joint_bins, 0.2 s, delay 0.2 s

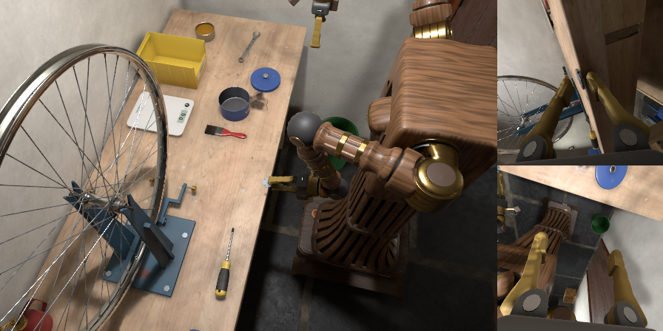R joints 154 44 49 115 -48 -84 52, 366 -227 1224, -3 0 -100, 0 -100 0, 100. L joints 91 -19 7 121 -159 -106 94, 414 141 888, 96 0 -27, -27 0 -96, 24. Torso joints 472. Camera 339 690 1998, 14 -47 -87, -97 -24 -3

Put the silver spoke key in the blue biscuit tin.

128 128 128 128 128 128 128 255 128 128 128 128 128 128 128 0 128
